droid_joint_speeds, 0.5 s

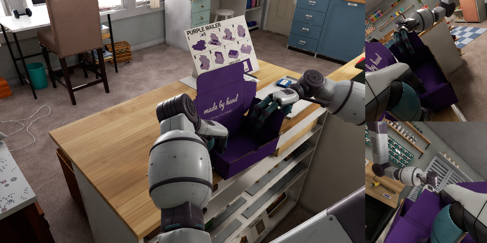R joints 17 38 -12 116 104 -59 -64, 510 -101 79, 14 64 -76, 16 74 66, 45, tips 21 26 152, 30 90 154, 6 92 154. L joints 40 37 -30 112 78 -85 -50, 544 114 39, 1 -5 -100, 6 100 -5, 5, tips 22 -42 153, 31 -66 154, 6 -69 154. Torso joints 532. Base. Camera 105 647 652, 61 -56 -57, -68 -74 0

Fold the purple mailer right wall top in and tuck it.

[0.18, 0.05, -0.04, 0.13, -0.08, 0.00, 0.31, 0.58, -0.002, -0.007, 0.001, 0.000, 0.009, 0.000, 0.000, 0.009, 0.000, 0.00, 0.00, 0.00, 0.00, 0.00, 0.00, 0.00, 1.00, 0.000, 0.000, 0.000, 0.000, 0.002, -0.001, 0.000, 0.000, 0.000, 0.000, 0.000, 0.000, 0.000]
